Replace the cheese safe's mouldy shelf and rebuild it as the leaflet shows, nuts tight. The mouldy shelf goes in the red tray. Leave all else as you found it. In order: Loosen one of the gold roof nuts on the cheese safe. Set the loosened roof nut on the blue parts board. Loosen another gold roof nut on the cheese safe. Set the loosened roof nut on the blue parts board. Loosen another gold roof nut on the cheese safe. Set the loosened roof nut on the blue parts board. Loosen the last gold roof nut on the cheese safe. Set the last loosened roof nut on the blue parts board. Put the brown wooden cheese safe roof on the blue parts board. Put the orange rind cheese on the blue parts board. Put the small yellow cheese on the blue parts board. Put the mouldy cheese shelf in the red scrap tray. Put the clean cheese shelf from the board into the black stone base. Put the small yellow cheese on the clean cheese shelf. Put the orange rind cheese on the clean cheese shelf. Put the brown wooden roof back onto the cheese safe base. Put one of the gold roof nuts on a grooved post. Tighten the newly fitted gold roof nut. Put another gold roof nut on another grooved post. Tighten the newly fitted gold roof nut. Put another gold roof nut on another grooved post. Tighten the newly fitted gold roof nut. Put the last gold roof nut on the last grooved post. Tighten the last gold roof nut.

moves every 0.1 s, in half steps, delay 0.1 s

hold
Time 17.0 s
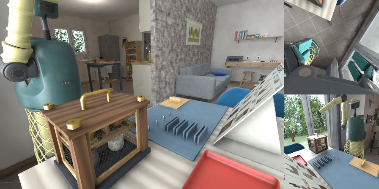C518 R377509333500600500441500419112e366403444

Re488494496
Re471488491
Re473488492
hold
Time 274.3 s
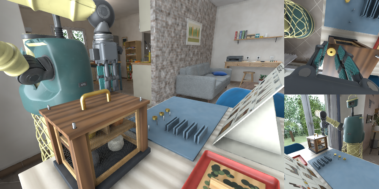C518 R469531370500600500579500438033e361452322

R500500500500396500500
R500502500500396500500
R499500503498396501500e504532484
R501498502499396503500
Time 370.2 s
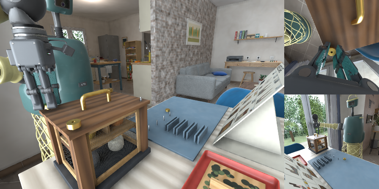C518 R437532333500600500516500401021e323499306

R501500502502600499500
R501500502502600499500
R501500502501600497500
R501500502501598497500e498500501
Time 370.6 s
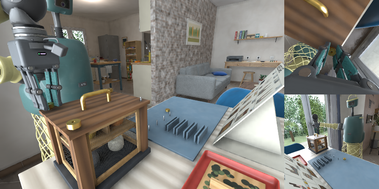C518 R437532333500600500436500424021e323497306

R501500502501600497500
R501498502501600497500
R501498502501598497500e497502499
R501498502501600497500
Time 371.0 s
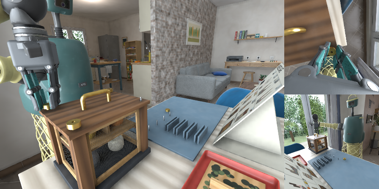C518 R437532333499600500401499489021e323497306

R501498502501600497500
R501500502501598497500
R501500502501600497500
R501498502501600497500e496502500
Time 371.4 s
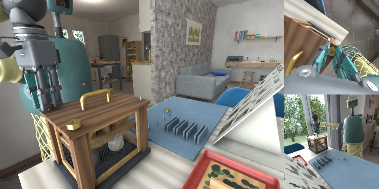C518 R437532333499600500420499560021e322495306

R501498502501588497500
R501498502499548498500
R501498502499516498500
hold
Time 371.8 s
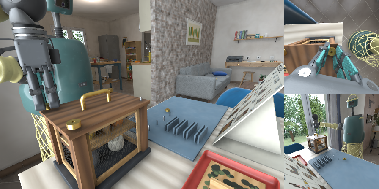C518 R437532333500600500451499587021e322495306

hold
R501498502499496498512
R501498502499492498500
R501498502500474500500
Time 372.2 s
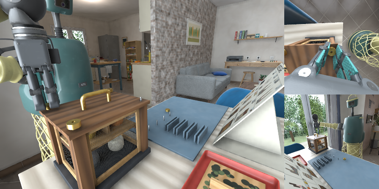C518 R437532333500600500449500586033e322496307

R500500500498454501500
R500500500498428501500
R499500503498410501500e503510498
R501500502498402501500
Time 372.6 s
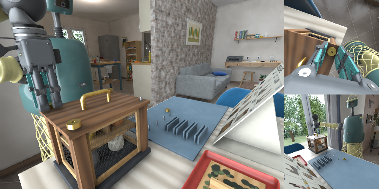C518 R437532334500600500414500550033e322496306

R500500500499400503500
R500498500499402503500
R501498502500402500500e502508499
R501500502500400500500
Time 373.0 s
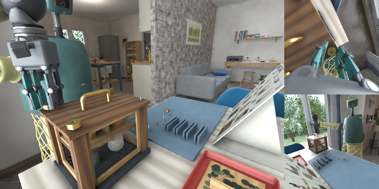C518 R437532333500600500403500477033e322497306

R500502500498400501500
R501498502498400501500
R499498503499402503500e503506498
R499500503499400503500
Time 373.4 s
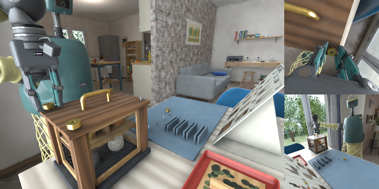C518 R437532334500600500446500416033e323498306

R500502500498400501500
R500498500498400501500e502506499
R501498502498400501500
R501500502500400500500
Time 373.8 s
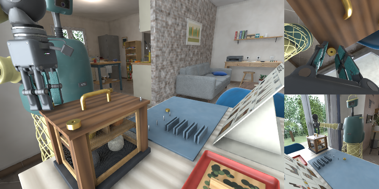C518 R437532333500600500509500400033e323499306

R501498502501400502500
R501498502498402501500e503508498
R501500502498402501500
R500500500498402501500
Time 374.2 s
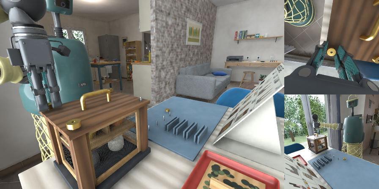C518 R437532333500600500581500441033e323500305

R500498500498400501500
R499500503498400501500e502506499
R499500503499400503500
R500500500499400503500
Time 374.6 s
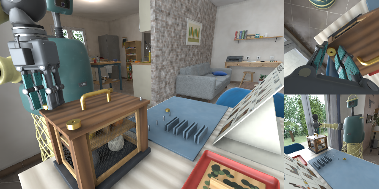C518 R437532333500600500599500513033e323501305

R501500502500400500500e502508499
R501498502500402500500
R500498500498400501500
R501500502498426501500
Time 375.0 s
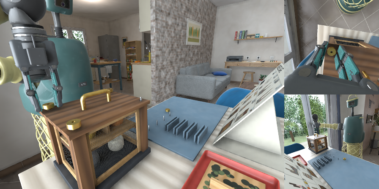C518 R437532333500600500563500578033e324501305

R499500503500468500500
hold
R501498502500500500500
R501498502500500500479
